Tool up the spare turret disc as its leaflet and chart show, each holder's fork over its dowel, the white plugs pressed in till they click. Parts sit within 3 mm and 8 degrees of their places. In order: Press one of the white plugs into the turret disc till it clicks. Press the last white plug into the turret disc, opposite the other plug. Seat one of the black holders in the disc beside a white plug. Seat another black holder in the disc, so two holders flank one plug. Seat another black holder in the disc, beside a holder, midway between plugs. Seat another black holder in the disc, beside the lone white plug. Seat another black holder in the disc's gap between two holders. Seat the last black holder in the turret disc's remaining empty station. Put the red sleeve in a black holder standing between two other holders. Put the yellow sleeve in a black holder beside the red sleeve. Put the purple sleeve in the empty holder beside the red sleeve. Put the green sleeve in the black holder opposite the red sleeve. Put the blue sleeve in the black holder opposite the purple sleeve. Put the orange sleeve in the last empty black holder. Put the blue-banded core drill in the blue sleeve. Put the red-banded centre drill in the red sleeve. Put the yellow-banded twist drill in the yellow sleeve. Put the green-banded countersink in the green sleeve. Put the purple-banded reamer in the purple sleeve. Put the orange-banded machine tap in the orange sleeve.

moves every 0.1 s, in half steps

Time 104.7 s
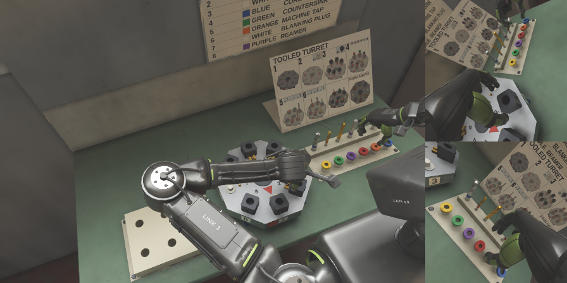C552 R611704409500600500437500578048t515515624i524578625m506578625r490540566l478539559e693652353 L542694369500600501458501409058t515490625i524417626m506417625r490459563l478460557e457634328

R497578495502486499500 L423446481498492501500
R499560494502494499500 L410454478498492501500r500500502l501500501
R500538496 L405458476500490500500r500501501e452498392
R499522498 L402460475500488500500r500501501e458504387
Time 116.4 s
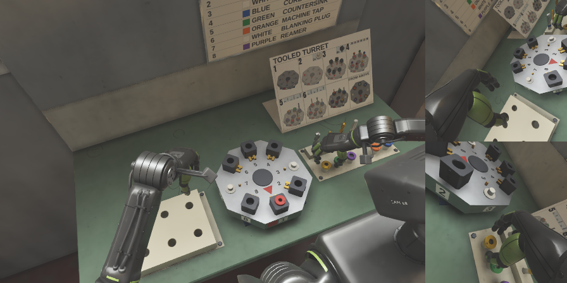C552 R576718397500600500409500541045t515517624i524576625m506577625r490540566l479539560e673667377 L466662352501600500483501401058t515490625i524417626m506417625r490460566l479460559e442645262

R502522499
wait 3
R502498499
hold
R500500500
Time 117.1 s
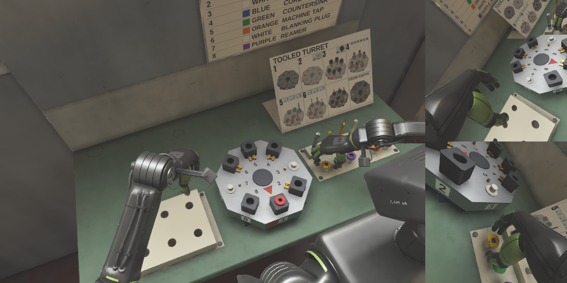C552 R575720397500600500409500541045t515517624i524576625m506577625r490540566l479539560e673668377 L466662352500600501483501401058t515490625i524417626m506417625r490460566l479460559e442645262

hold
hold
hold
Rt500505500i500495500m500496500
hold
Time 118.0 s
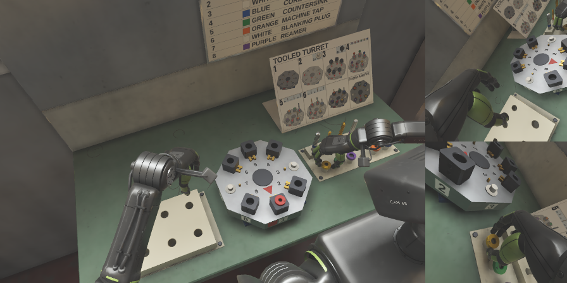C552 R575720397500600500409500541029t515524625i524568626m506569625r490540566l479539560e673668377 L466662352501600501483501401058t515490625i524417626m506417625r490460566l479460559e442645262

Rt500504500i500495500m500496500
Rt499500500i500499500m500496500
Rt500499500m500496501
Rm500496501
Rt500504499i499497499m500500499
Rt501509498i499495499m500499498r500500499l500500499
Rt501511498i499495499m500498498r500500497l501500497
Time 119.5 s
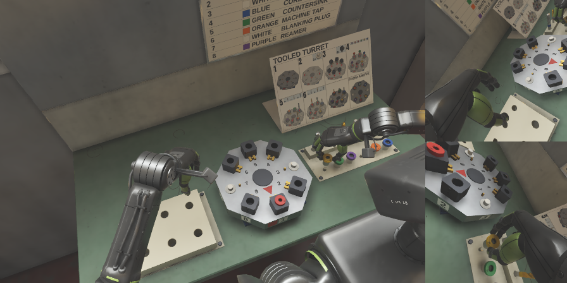C552 R572705394500600500408500539025t514526624i524566626m506566625r490540559l479539553e671663380 L467662352500600500483501401058t515490625i524417626m506417625r490460566l479460559e442645262

R439440445500484500500t502512497i499493498m500495498r500501498
R431448437500480500500l500501499
R428452435500480500500r499501499l500501499
R431456437500482500500
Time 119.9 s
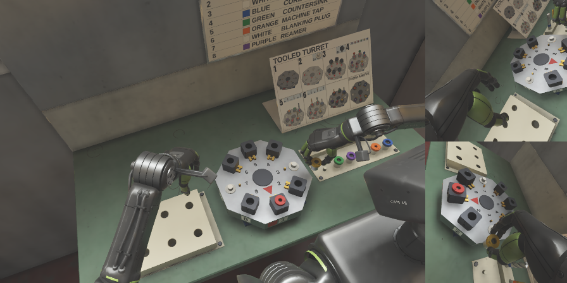C552 R557693381500600501403500526025t515526624i524566626m506565625r490541557l479540552e655661391 L466663352500600500483501401058t515490625i524417626m506417625r490460566l479460559e442645262

R437460441498484501500e415478535
R450474450499488503500m500496499r500501499l500501499e431482523
R465494463
R482510480500498500500
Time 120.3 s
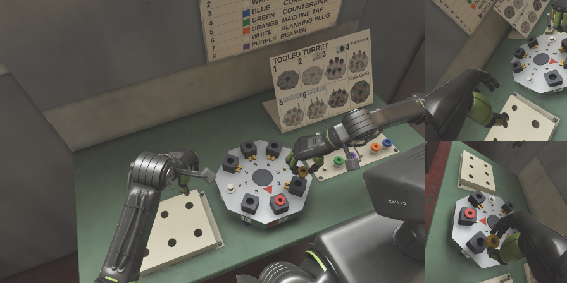C552 R546688370500600500402500517025t515526624i524566626m506566625r490542556l478541551e639657396 L466662352501600501483501401058t515490625i524417626m506417625r490460566l479460559e442645262

R494516492
R501510497
R504504498
hold
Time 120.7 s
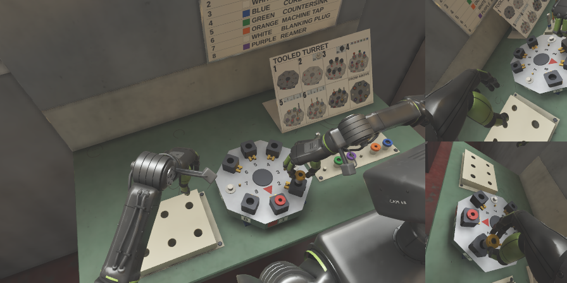C552 R545691370500600500401500517025t515526624i524566626m506566625r490542556l478542551e637659396 L466662352500600500483501401058t515490625i524417626m506417625r490460566l479460559e442645262

hold
hold
R501500497
R501506497
R503512496
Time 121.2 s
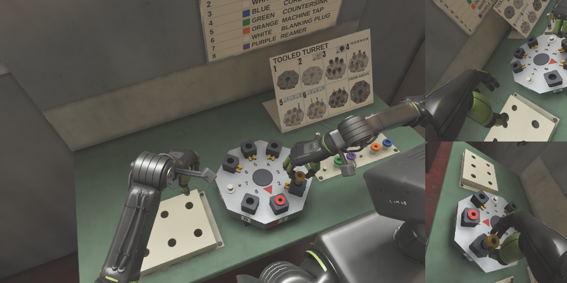C552 R544692369500600500401500517025t515526624i524566626m506566625r490542556l478542551e637660396 L466663352501600501483501401058t515490625i524417626m506417625r490460566l479460559e442645262

R503518496
R504524498t500511497r500501500
R504526498
R504524498
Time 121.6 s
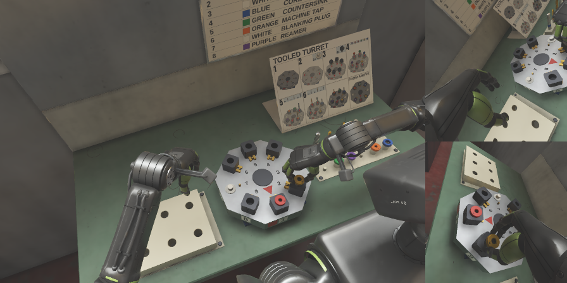C552 R544698369500600500401500517025t514526624i524566626m506566625r490542556l478542551e638663396 L466663352501600501483501401058t515490625i524417626m506417625r490460566l479460559e442645262

R502518499
R504510498
R504504498
hold
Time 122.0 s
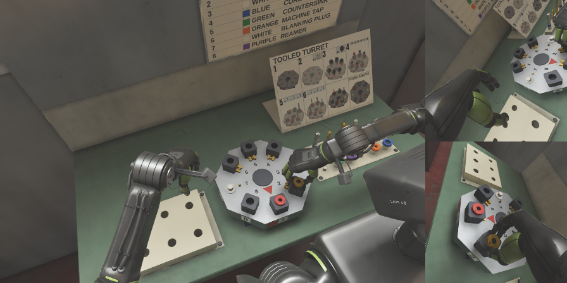C552 R544700369500600500401500517025t514526624i524566626m506566625r490543556l478542551e638665395 L466662352501600501483501401058t515490625i524417626m506417625r490460566l479460559e442645262

Rt502511498
hold
hold
Rt501506499i500497499m500498499
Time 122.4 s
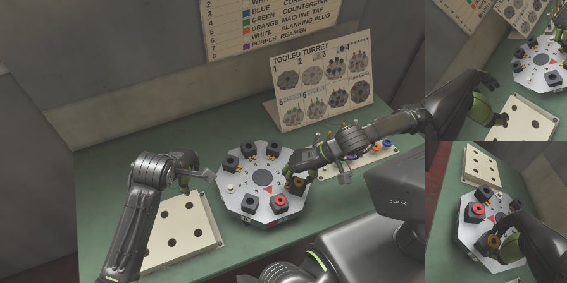C552 R544700369500600500401500517025t514526624i524566626m506566625r490543556l478542551e638665395 L466663352501600501483501401058t515490625i524417626m506417625r490460566l479460559e442645262

R504498498t499500500i500500501m500501500
Rt500498500i500502500m500502500
Rt500496500i500504500m500504500
R502488499t500491499i500511499m500510500r500499502l500499501
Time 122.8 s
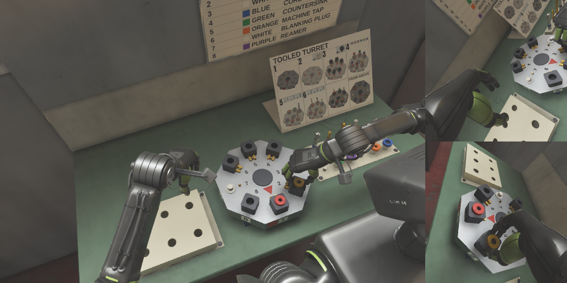C552 R545700369500600500401500517031t514523624i524569626m506569625r490543556l478542551e638665395 L466663352501600501483501401058t515490625i524417626m506417625r490460566l479460559e442645262

R502476499t501493500i500512499r500499504l501497503
R508468503i500507500m500506500l501498505
R519468509i500501500r500499506
R539484522500506500500
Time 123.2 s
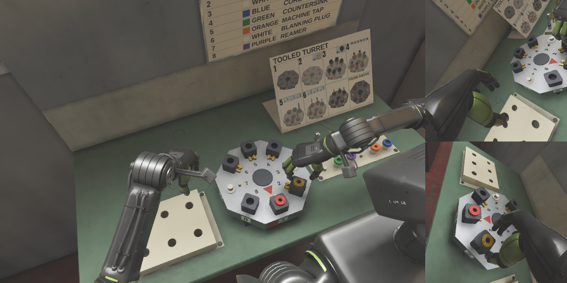C552 R547694371500600500402500518045t515517624i524577625m506577625r490541562l479539556e640661396 L466663352501600501483501401058t515490625i524417626m506417625r490460566l479460559e442645262

R558502535500512500500r500499505l500501503
R575516547500518500500r500500502l500500504
R584524553500524500500r500500502l500499502
R587528554500526500500l500500501
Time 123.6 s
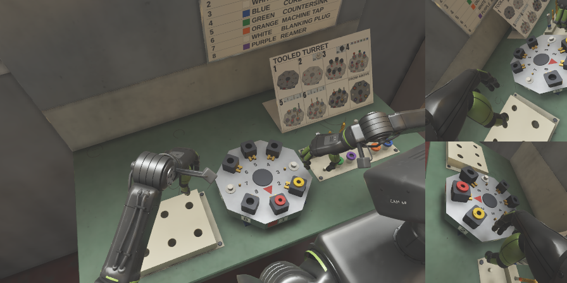C552 R563698382500600500405500533045t515517624i524577625m506577625r490541565l479539559e659662388 L467662352501600501483501401058t515490625i524417626m506417625r490460566l479460559e442645262

R587530554500526500500l500500501
R587530554500528500500
R587528554500528500500
R587528554502526499500
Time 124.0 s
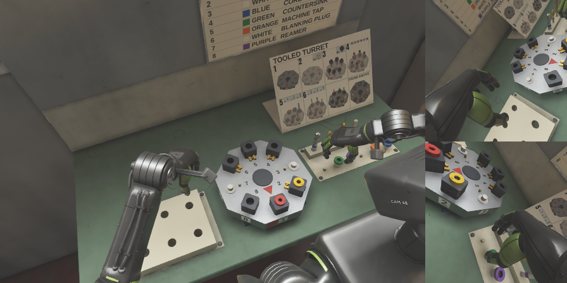C552 R582705394500600500414500551045t515517624i524577625m506577625r490541566l478539560e678661374 L466662352501600501483501401058t515490625i524417626m506417625r490460566l479460559e442645262

R584530553502526499500
R576532549500522500500
R565536540500516500500
R542540524
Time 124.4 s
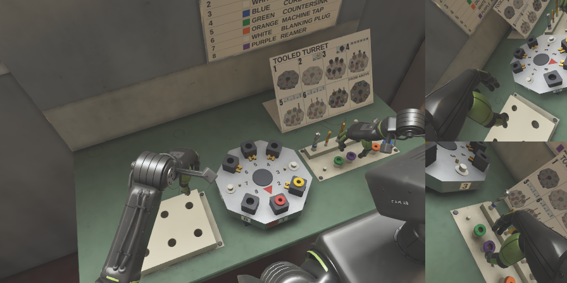C552 R598713405500600500423500563045t515517624i524577625m506577625r490541566l478539560e687658363 L467662352500600501483501401058t515490625i524417626m506417625r490460566l479460559e442645262

R519540509
R505532502
R502520499
R501508497
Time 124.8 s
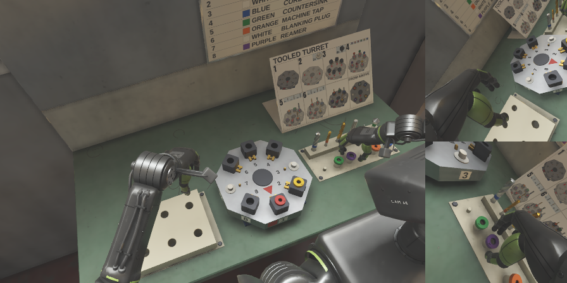C552 R599720405500600500423500563045t515517624i524577625m506577625r490541566l478539560e688659362 L466662352500600500483501401058t515490625i524417626m506417625r490460566l479460559e442645262

R501500497500502500500
hold
hold
Rt500505500i500495500m500495500
hold
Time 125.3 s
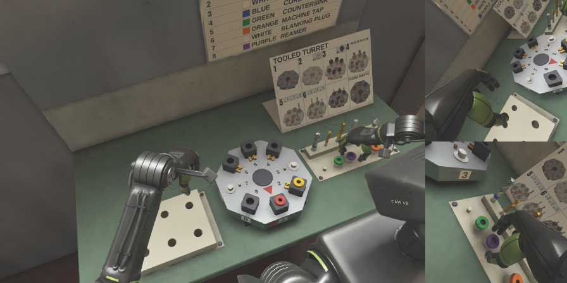C552 R599720405500600500423500564044t515517624i524576625m506576625r490541566l478539560e688659362 L467662352500600500483501401058t515490625i524417626m506417625r490460566l479460559e442645262

Rt500505500i500495500
Rt500505500i500495500m500495500
Rt500504500i500495500m500495500
Rt500504500i500495500
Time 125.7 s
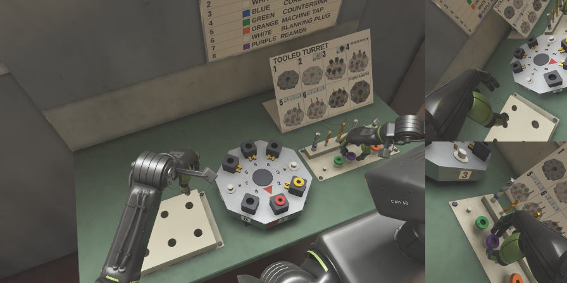C552 R599720405500600500423500564030t515524625i524569625m506569625r490541566l478539560e688659362 L467662352500600500483501401058t515490625i524417626m506417625r490460566l479460559e442645262

Rt500504500i500495500m500495500
Rt500500499i499500500m500495500
Rt500502500i500499500m500499500
R502500499t500507498i499498499m500499499r500500499l501500499
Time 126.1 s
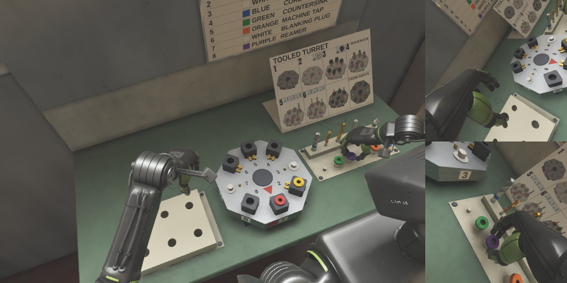C552 R599720405500600500423500564028t515524625i524567626m506566626r490541566l478539560e688659362 L466662352500600500483501401058t515490625i524417626m506417625r490460566l479460559e442645262

Rt501512498i500495499m500497498r500500497l501500497
Rt501510498i499496499m500497499
R501496497m500497499r500500497
R501488497i499495499r500500497l501500497
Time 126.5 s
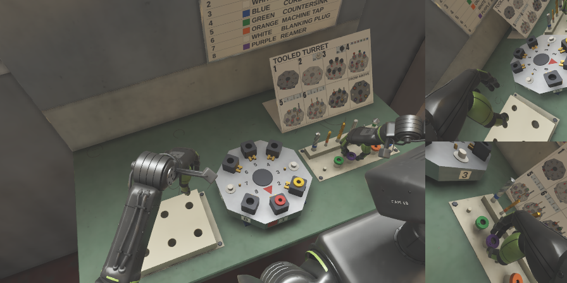C552 R599719405500600500423500564026t515526624i523567625m506567625r490540563l479539557e688659362 L467662352500600500483501401058t515490625i524417626m506417625r490460566l479460559e442645262

R500476500
R500454500r500500497
R496436497r500500497l500500498
R487432491500498500500m500496498l500500498
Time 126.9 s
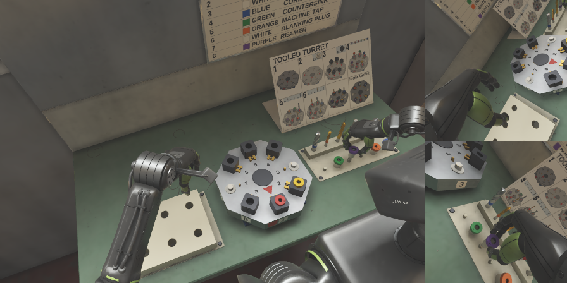C552 R598709405500600500423500564026t515526624i524567625m506567625r491540559l479539554e688657361 L467662352500600500483501401058t515490625i524417626m506417625r490460566l479460559e442645262

R475434483t501510498i499494499r499501497
R454440473500496500500t501511497m500495498l500501498e475498536
R436446466500492500500i499494498e461498554
R423456459500490500500r500501499
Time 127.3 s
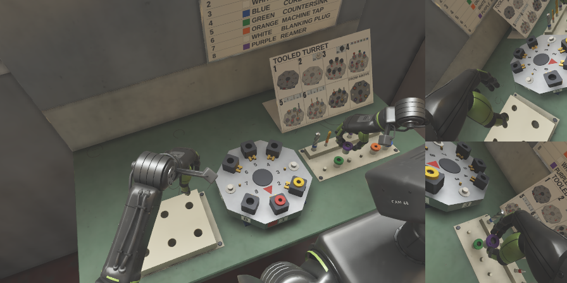C552 R587697399500600500420500560026t515526624i523567625m506566625r490541557l479540552e683656369 L467663352500600500483500401058t515490625i524417626m506417625r490460566l479460559e442645262

R414466454500488500500r500502499l500501499
R411472451500488500500
R411478451500488500500
R411482451500488500500
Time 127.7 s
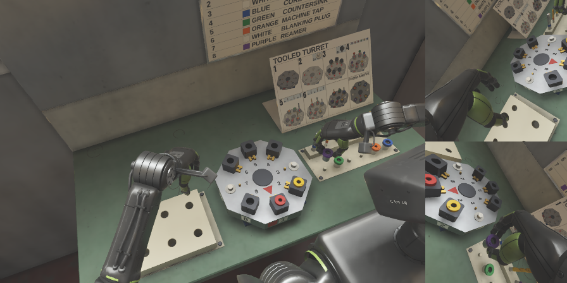C552 R567692388500600500415500553026t515526624i523567625m506566625r490543556l478541551e666658385 L466662352500600500483500401058t515490625i524417626m506417625r490460566l479460559e442645262

R411484451501488502500
R412484448501488502500
R412484448500488500500
R413484450500488500500
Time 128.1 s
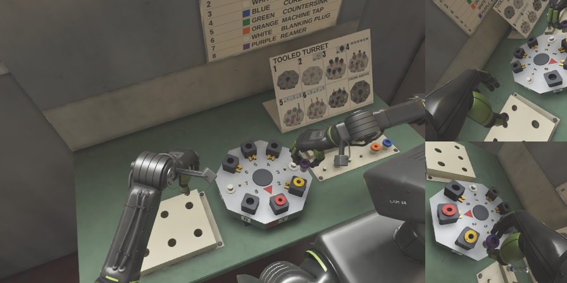C552 R547689377501600500410500545026t515526624i523567625m506566625r490543556l478541551e641658396 L466662352500600500483501401058t515490625i524417626m506417625r490460566l479460559e442645262

R411484451501488502500
R411484451499486503500
R413484450499486503500
R415484451501488502500
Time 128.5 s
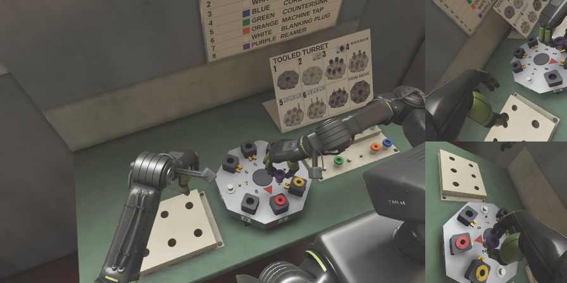C552 R527686366500600500406500535026t515526624i523567625m506566625r490543556l478541551e617655398 L466663352500600500483501401058t515490625i524417626m506417625r490460566l479460559e442645262

R415486451501490502500
R419494454501492502500
R428504459500494500500
R449518471
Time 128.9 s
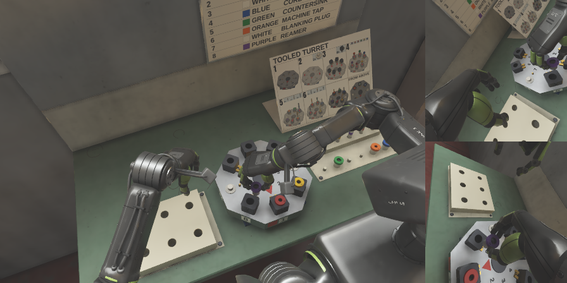C552 R509686357501600500405501530026t515526624i523567625m506566625r490543556l478541551e596653394 L466663352501600501483501401058t515490625i524417626m506417625r490460566l479460559e442645262

R472528482501498502500
R491526491
R501516497
R504508498
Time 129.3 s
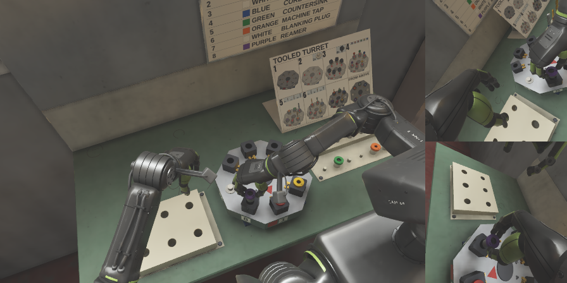C552 R506691356500600500404500530026t515526624i523567625m506566625r490543556l478541551e592656393 L466662352500600501483501401058t515490625i524417626m506417625r490460566l479460559e442645263

hold
hold
hold
hold
hold
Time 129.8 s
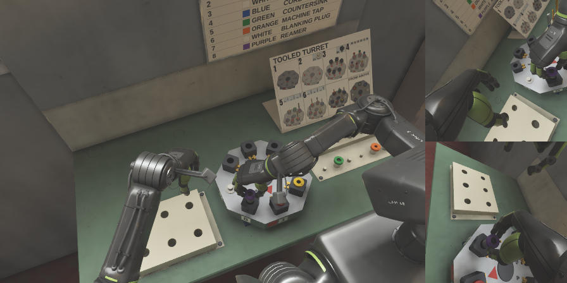C552 R506691355500600500404500529026t515526624i523567625m506566625r490543556l478541551e592656393 L466663352501600501483501401058t515490625i524417626m506417625r490460566l479460559e442645262

R504496500
Rt500511498l500501500
R504496498
hold
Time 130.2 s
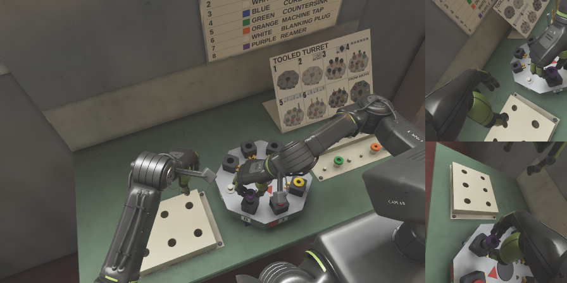C552 R506691356500600500404500530026t515526624i523567625m506566625r490543556l478542551e592656393 L466663352501600501483501401058t515490625i524417626m506417625r490460566l479460559e442645262

hold
R503500496
R502506495
R503512496
R504518498
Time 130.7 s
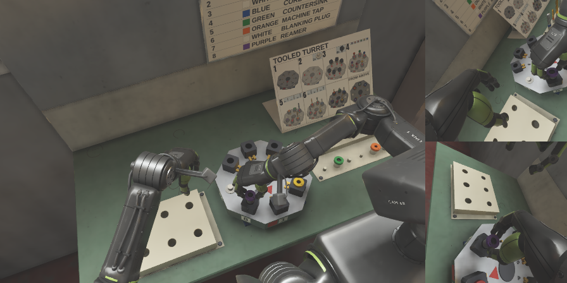C552 R506693355500600501404500529026t515526624i523567625m506566625r490543556l478542551e592657393 L466663352501600501483501401058t515490625i524417626m506417625r490460566l479460559e442645262

R504524498
R504526498
R504522498
R504518498
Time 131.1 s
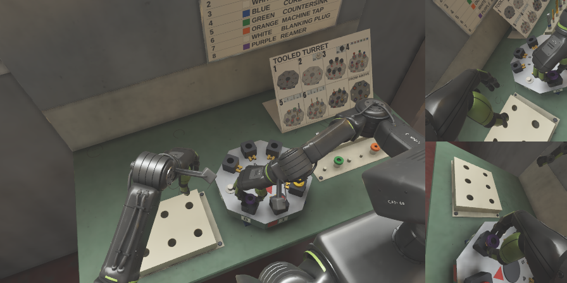C552 R506699355500600500404500530026t515526624i523567625m506566625r490543556l478542551e593660393 L466663352501600501483501401058t515490625i524417626m506417625r490460566l479460559e442645262

R504510498
R504504498
hold
hold
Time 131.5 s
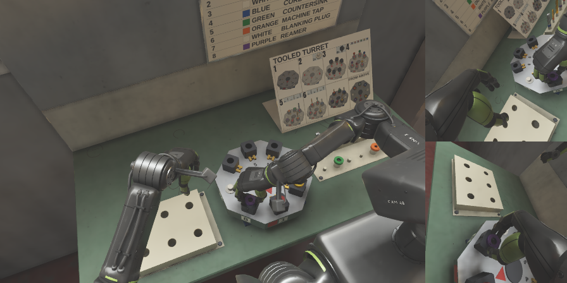C552 R506700355500600500404500530026t514526624i523567625m506567625r490543556l478542551e593661393 L466663352501600501483501401058t515490625i524417626m506417625r490460566l479460559e442645262

hold
Rt501505499i500497499m500497499
Rt500499500i500499500m500499500
Rt500498500i500502500m500502500
R504496498t500496500i500504500m500504500
R504486498t500492500i500509500m500509500r500499502l500499501
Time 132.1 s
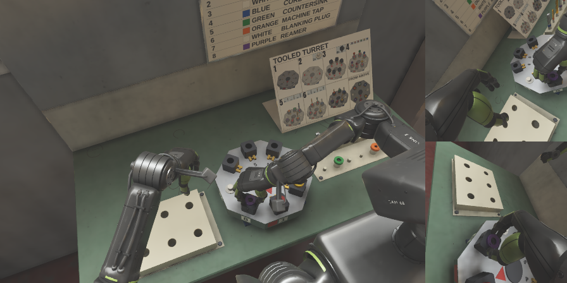C552 R506700355500600500404500530030t514524624i524569625m506569625r490543556l478542551e593661393 L466663352501600501483501401058t515490625i524417626m506417625r490460566l479460559e442645262

R504474498i500508500m500509500r500500504l501498505
R507460501i500505500m500505500r500499503l500499503
R514452507r500498506l501498506
R535456519500502500500t501500500r500498505
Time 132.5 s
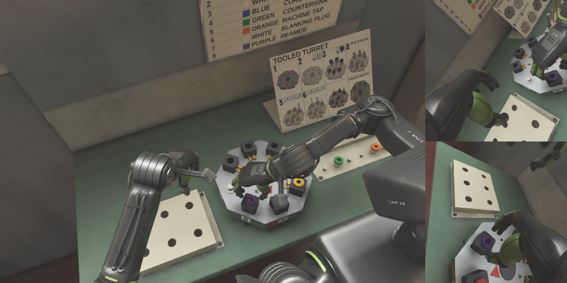C552 R508693356500600501404500529045t514517624i524576625m506577625r490541560l478540555e594656393 L466663352501600501483501401058t515490625i524417626m506417625r490460566l479460559e442645262

R556468529500504500500
R575484538498506501500r500500502l500500502e576504520
R587500545498508501500r500500502e589514516
R591512548500508500500e601516513
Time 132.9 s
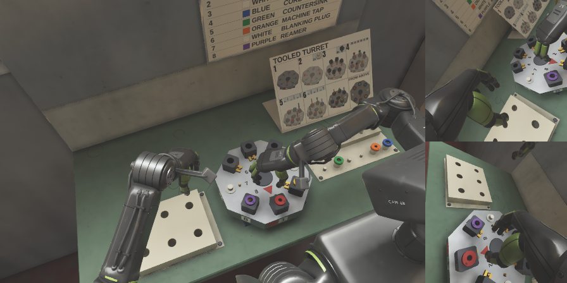C552 R523689364499600500406499534044t515517624i524576625m506576625r490540565l478539559e610656397 L466662352501600501483501401058t515490625i524417626m506417625r490460566l479460559e442645262

R591518548501508497500e602516505
R590520546499508498500
R588518547500508500500
R588520547500510500500
